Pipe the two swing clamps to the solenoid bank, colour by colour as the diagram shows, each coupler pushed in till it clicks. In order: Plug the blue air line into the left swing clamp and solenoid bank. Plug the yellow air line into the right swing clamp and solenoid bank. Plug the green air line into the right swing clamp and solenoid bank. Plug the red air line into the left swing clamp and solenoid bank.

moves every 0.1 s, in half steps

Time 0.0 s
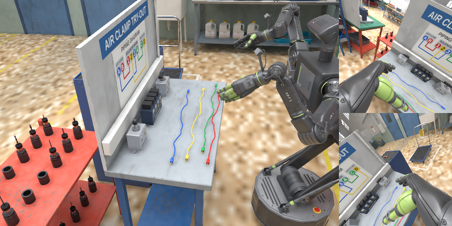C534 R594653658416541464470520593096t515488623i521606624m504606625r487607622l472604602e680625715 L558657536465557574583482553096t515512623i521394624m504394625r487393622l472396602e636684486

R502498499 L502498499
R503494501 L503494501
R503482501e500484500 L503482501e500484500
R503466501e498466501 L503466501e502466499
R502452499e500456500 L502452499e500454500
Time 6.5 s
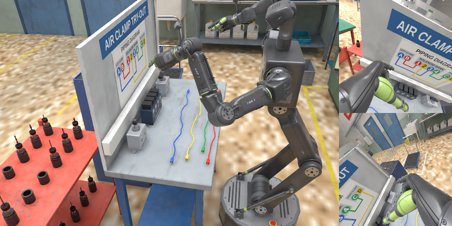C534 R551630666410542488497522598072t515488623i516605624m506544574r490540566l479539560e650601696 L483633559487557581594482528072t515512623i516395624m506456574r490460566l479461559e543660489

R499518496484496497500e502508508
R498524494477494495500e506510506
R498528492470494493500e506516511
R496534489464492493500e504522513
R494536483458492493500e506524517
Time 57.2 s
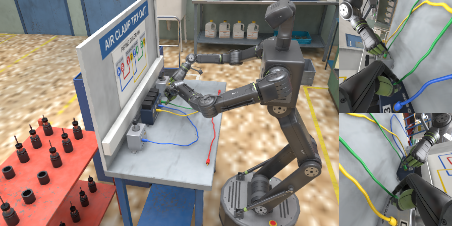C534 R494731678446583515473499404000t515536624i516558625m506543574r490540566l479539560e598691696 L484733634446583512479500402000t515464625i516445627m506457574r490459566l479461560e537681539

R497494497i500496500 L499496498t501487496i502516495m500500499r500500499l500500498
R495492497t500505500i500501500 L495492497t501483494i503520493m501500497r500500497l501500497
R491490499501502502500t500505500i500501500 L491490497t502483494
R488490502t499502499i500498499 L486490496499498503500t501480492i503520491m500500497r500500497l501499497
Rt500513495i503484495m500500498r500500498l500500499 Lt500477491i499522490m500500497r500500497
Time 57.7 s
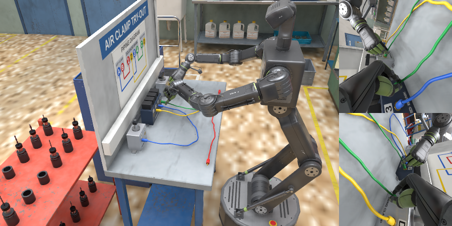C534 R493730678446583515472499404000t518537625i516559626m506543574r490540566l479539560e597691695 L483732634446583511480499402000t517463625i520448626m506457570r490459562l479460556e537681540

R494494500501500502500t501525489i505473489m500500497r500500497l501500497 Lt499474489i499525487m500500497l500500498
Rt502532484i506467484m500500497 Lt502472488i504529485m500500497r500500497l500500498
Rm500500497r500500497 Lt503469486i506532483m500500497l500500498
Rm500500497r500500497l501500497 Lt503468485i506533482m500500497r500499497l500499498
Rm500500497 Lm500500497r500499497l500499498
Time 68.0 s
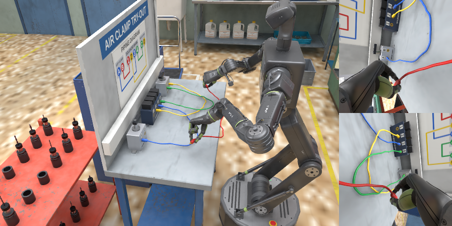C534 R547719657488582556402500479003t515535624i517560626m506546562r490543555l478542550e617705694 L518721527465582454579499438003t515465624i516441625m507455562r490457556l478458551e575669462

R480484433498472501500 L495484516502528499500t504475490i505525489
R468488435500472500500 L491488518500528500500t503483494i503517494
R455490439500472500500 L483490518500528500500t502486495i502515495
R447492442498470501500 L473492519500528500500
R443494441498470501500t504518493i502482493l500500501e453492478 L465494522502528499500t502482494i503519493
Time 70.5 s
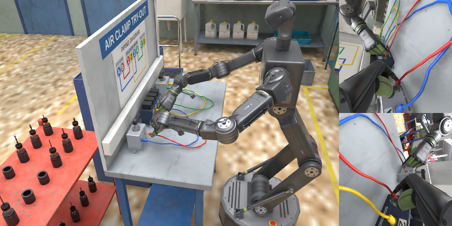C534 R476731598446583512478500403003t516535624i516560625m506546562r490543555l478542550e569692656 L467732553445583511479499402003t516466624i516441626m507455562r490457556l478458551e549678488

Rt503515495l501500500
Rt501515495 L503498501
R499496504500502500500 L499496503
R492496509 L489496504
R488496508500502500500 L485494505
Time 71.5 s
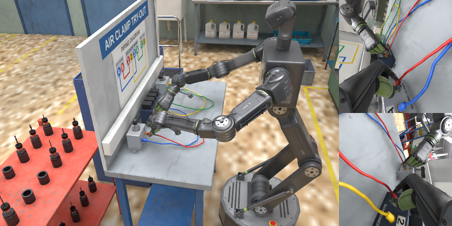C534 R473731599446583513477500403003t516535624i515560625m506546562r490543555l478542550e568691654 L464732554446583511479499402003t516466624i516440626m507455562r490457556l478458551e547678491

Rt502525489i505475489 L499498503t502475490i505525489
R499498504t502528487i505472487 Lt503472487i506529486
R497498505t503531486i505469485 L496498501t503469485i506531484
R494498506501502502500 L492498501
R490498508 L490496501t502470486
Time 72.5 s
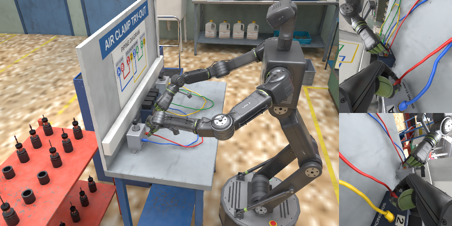C534 R471730600446583513476500403002t517536624i517560625m506546562r490543555l478542550e567689652 L462732554446583511478499402002t517464624i516441626m507455562r490457556l478458551e545679494

L485496501
L485496501501498502500
hold
hold
R496500508501500502500t500520492i503479491 L496498499500500500500t500480492i503522491
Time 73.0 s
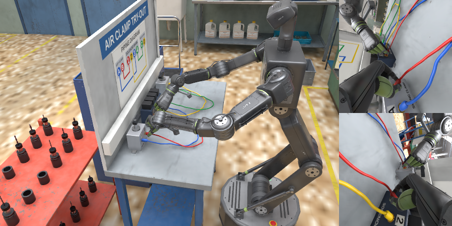C534 R471730600446583513476500403002t517536624i517560625m506546562r490543555l478542550e566689652 L462732555445583511478499402002t517464624i516441626m507455562r490457556l478458551e545679495

R505500503500500500500t500505499i501495499 L504500499t500495499i501505499e503492489
R506502500t500498500i499501500 L506500498t500502500i500499500
R508500499t500497500i498503500 L508498499t501503500i500496500
R518502498t500497500i499503500 L520502496t500504500i500496500
R528506497 L528506495
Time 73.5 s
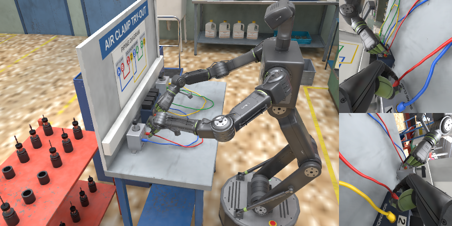C534 R473732599446583514476500403007t517533624i516564626m506546562r490543555l478542550e568691654 L464733554446583511478499402008t517469624i515436626m507455562r490457556l478458551e547678491

R524502496 L522502497m500500501r500501501l500500501
R511498501t500498500i500499500m500499504r500498504l500500502 Lm500500502r500501502
Rt499498500i499499500m500499506r500499504l500499504 Lt499500500i500500499m500501507r500502506l501502505
Rm500497507r500498507l501497506 Li500501499m500503506r500502505l500501503
Rt498499500m500499506r500499504l500498503 Lm499500505r500501507l501502506
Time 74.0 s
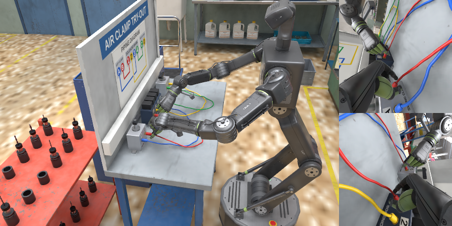C534 R475732599446583514476500403008t516530624i515564626m506543568r490541561l478540555e569693655 L466734553446583511478499402008t516470624i516436625m507457568r490459561l478460555e548678489

Rm500501504l501498505 Lt499500500m499500502r500501505
R504496501m500501504r500500502 Lm500500502l501501504
Rm500500502r500500502l501499503 L505494503m500500502r500500502
R505496503m500500502r500500502l500500502 Lm500500502r500500501
Rm500500502r500500502 Lm500500502
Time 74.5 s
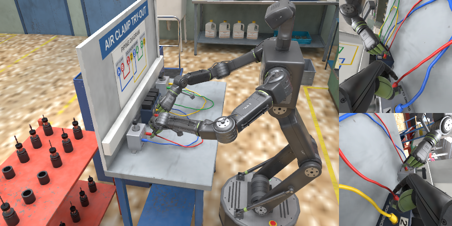C534 R476732599446583514476500403008t515530624i515563626m506544573r490540564l479539559e569693656 L466733554446583511478499402008t515470624i516436625m506456571r490460566l479461559e548678489

Rr500500502 Lm500500502
Lm500500502
R502498499t500505500i501493500 Lt500496500i500504500m500500502
R503498497
R503496497t500505500i501493500 L505496503t500496500i500504500
Rt500505500i501493499 Lt499496500i500504500
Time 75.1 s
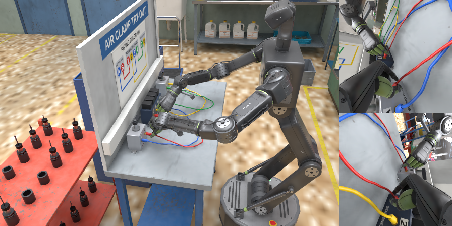C534 R476732598446583514476500403000t515535624i516557626m506544574r490540566l478539560e569693655 L466733554446583511478499402002t515466624i516440625m506457574r490460566l479461559e548678489

Rt500504500i501493499 L503496501t499496500i500504500
Rt500500499i501493499 Lt500496500i501504500
R501496504t500500499i501493498 L501494502t500496500i500505500
R499494504i501493498 L499492503t500501500
R496492506t500508498i501493497 L494492502t501493498i501507498
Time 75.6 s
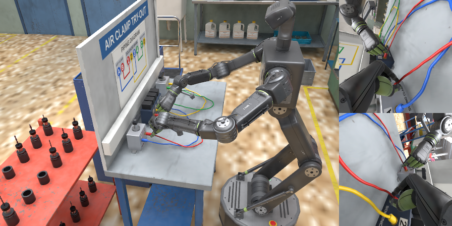C534 R475731598446583514476500403000t516533625i517552626m506544574r490540566l478539560e569692655 L466733554446583511478499402000t516464625i516444626m506457574r490460566l479461559e548678489

R492492507501500502500t501517495i502485494m500500497r500500498l501500498 L490490503499498503500t501481493i503518493m500500498r500500498l500500498
R490492508t502526490i504477489r500500497 L490490503t502470487i505527486m500500497r500500497
Rt503532486i506471484m500500497l501500497 L490492503t503467485i506530484m500500497l501500497
Rt503533485i506470483m500500497r500500497l501500497 Lm500500497r500500497
Rm500500497r500500497 Lm500500497r500500497l501499498
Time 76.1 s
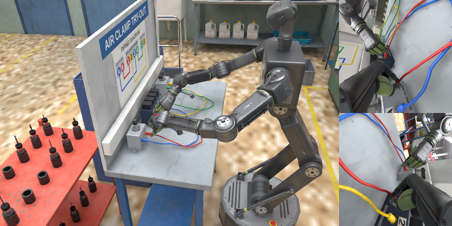C534 R475731599446583514476500403000t516535624i517551625m506544570r490540562l479539556e568692655 L466732554446583510479498402000t517461624i517445626m506457570r490460562l479461556e547678490

Rm500500497l500500498 Lm500500497l501499498
R489496504m500500497r500500497l500500498 L488496502m500500497r500500497l500500498
R484498503m500500497l500500498 L484496501m500500497l500500498
R480498504501502504500m500500497r500501497l500501498 L479494501501498504500
R477498506m500500497l500501498 L475494502m500500497r500499497l500499498
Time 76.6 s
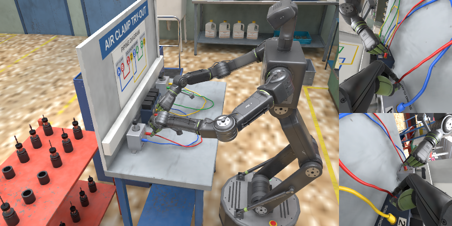C534 R475731598446583515475501403000t516535624i517551625m507544566r490541558l479540553e568691654 L466732553446583511479498402000t517461624i517445626m507456566r490460559l479460553e547678491

R475498508m500500497l500501498 L472494505502498506500
R472498511499500504500m500501498r499501498 L468496506
R471498514l500501499 L468496506i505531483m500499498r499499499l500499499
Rm500501499r499501499
R479498513501500504500r500502499l500501499
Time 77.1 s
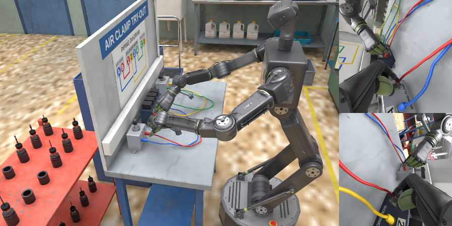C534 R474731598446583514475500403000t517535624i517551625m507545563r490542556l478541551e567691652 L464732554445583511479499402000t517461624i517445626m507455563r490458557l478459551e546678492

Lr500498499
hold
R487498511501500502500t502529488i504474486m500500501r500500501l500500501 L485496501t501472487i504527486m500500501r500499500
R503498501500498500500t500515494i501490494m500499505r500500503l501499503 L504498499500500500500t500487494i502513493m500501505r500501502l500500503
R511498496499498498500t499498499i498509499m500498510r500499506l501498507 L514498498499500498500t499505499i499495499m500501510r500501505l501502507
R518498496t499491500i498515500m500500508r500498506l500498504 L518498498t498512500i498489500m500500507r500502506l500501505
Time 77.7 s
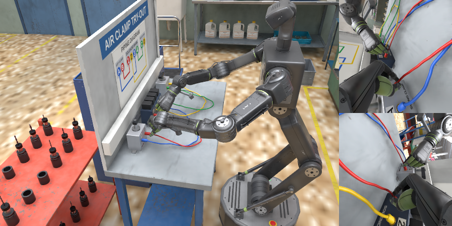C534 R474731598446583514475501403000t516536624i516554625m507544567r490543559l479540554e568692654 L465732554445583511479499402000t517462624i518443625m507457567r490458558l478459554e547678490

R522488497t499489501i498516500 L522490497499500498500t498514501i498488500m500500506l500501503
R524472503499498498500t499491501i499511501m500500502r500499502l500500502 L524472496i498491501r500500502l500500502
R532458519499500496500t500497500i500503500m500500502r500500502 L528456497499500498500t500504500i499497500r500500502
R545448540498500494500r500500502 L535448499498500494500t500499500i499500500m500500502r500500502
R556448555498500494500t500501500m500500501r500500502l501500502 L542446501498500494500t500499500i500501500r500500502l501500501e508468474
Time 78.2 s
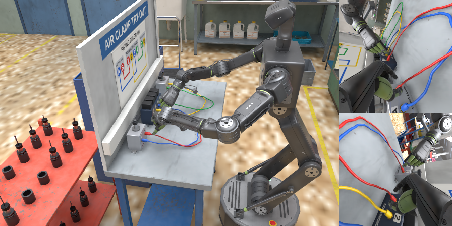C534 R482723601448584513476500403015t515526624i515568625m507544573r490541564l478540558e571692662 L471725553448585510479499402015t515474624i515432626m507457574r490459564l478460558e550674484

R560452562498500494500 L547452503498500494500t500499500r500500502e512468473
R564458565498498492500r500499501 L549458501498500494500
R564462565498498492500r500499501 L548462499498500494500r500501501l500501501
R564466565498500494500 L548466499498500494500
R563466570498500494500 L549466501500500494500
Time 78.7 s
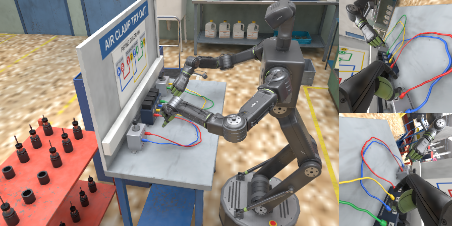C534 R498712619452587511477500403014t515527624i515567625m507544574r490540566l479539559e581690681 L484714553452587509479499402014t515473624i515433626m507456575r490460566l479461560e555667476

R564470572499500492500 L549468501500500494500
R565472571499500492500 L549470501498500494500
R556476562498498492500e545480553 L542476501498500494500
R540482546498498492500 L532482502498500494500
R524488528 L518488503498500494500
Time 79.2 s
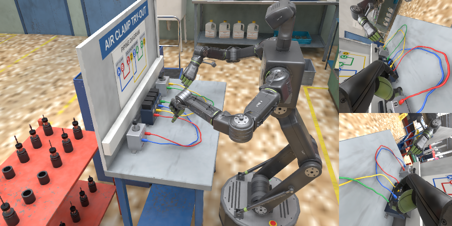C534 R514706635457590509478500403014t515527624i515567625m507544574r490540566l479539559e593686696 L496707553457590508479499402014t515473624i515433626m507456575r490460566l478461560e559664471

R510492511 L506494500
R503498503
hold
L504498501
hold
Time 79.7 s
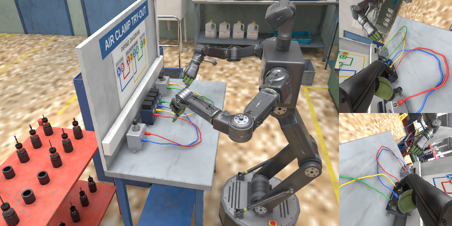C534 R515705637458590509478500403014t515527624i515567625m507544574r490540566l479539559e595685697 L496707553458591508479499402014t515473624i515433626m507456575r490460566l478461560e559663471

hold
hold
hold
hold
hold
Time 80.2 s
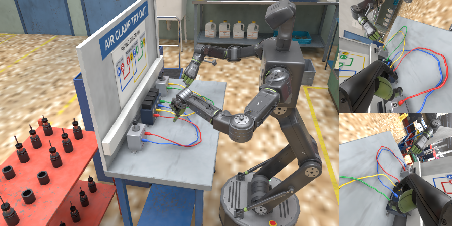C534 R515705637458590509478500403014t515527624i515567625m507544574r490540566l479539559e595685697 L496707553458590508479499402014t515473624i515433626m507456575r490460566l478461560e559663471

hold
hold
hold
hold
hold
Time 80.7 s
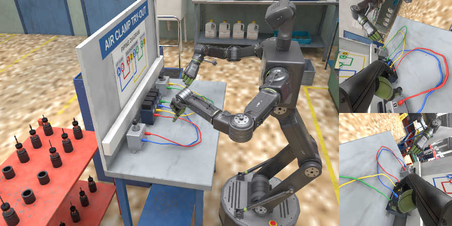C534 R515705637458590509478500403014t515527624i515567625m507544574r490540566l479539559e595685697 L497707553458590508479499402014t515473624i515433626m507456575r490460566l478461560e559663471

done
